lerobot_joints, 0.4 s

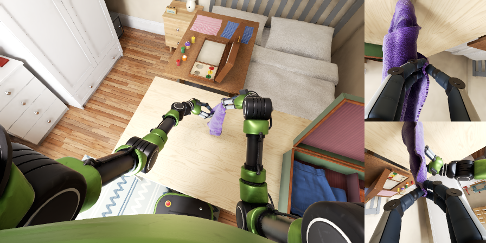R joints -6 -1 123 -10 -73 -111, 567 -125 379, 42 50 -75, -67 73 11, 0, tips 0 -9 146, 12 5 148, -12 5 147. L joints -15 22 44 87 -23 152, 631 -87 164, 9 -86 -51, 99 10 0, 0, tips 0 9 147, 12 -6 148, -12 -6 148. Torso joints 842. Base. Head 8 62. Camera 98 8 1029, 46 7 -88, 14 -99 0
{"right_j1.pos": -6.0, "right_j2.pos": -0.9, "right_j3.pos": 122.5, "right_j4.pos": -10.0, "right_j5.pos": -72.7, "right_j6.pos": -110.5, "right_grip.pos": 0, "right_thumb_x.pos": 0.0, "right_thumb_y.pos": -8.8, "right_thumb_z.pos": 145.6, "right_index_x.pos": 11.5, "right_index_y.pos": 5.1, "right_index_z.pos": 147.5, "right_middle_x.pos": -11.5, "right_middle_y.pos": 5.2, "right_middle_z.pos": 146.8, "left_j1.pos": -15.1, "left_j2.pos": 22.3, "left_j3.pos": 43.9, "left_j4.pos": 87.3, "left_j5.pos": -22.6, "left_j6.pos": 151.8, "left_grip.pos": 0, "left_thumb_x.pos": 0.0, "left_thumb_y.pos": 8.6, "left_thumb_z.pos": 146.9, "left_index_x.pos": 11.5, "left_index_y.pos": -5.8, "left_index_z.pos": 147.7, "left_middle_x.pos": -11.5, "left_middle_y.pos": -5.6, "left_middle_z.pos": 148.1, "t1.pos": 842.2, "forward.pos": 0.0, "left.pos": 0.0, "turn_left.pos": 0.0, "pan.pos": 8.1, "tilt.pos": 62.0}

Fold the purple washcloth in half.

{"right_j1.pos": -6.0, "right_j2.pos": -0.9, "right_j3.pos": 122.6, "right_j4.pos": -9.9, "right_j5.pos": -72.7, "right_j6.pos": -110.6, "right_grip.pos": 0, "right_thumb_x.pos": 0.0, "right_thumb_y.pos": 21.8, "right_thumb_z.pos": 126.0, "right_index_x.pos": 11.5, "right_index_y.pos": -20.5, "right_index_z.pos": 133.0, "right_middle_x.pos": -11.5, "right_middle_y.pos": -18.5, "right_middle_z.pos": 133.2, "left_j1.pos": -15.1, "left_j2.pos": 22.3, "left_j3.pos": 43.9, "left_j4.pos": 87.3, "left_j5.pos": -22.6, "left_j6.pos": 151.8, "left_grip.pos": 0, "left_thumb_x.pos": 0.0, "left_thumb_y.pos": -24.4, "left_thumb_z.pos": 125.9, "left_index_x.pos": 11.5, "left_index_y.pos": 18.1, "left_index_z.pos": 133.7, "left_middle_x.pos": -11.5, "left_middle_y.pos": 20.4, "left_middle_z.pos": 133.1, "t1.pos": 842.2, "forward.pos": 0.0, "left.pos": 0.0, "turn_left.pos": 0.0, "pan.pos": 8.1, "tilt.pos": 62.0}
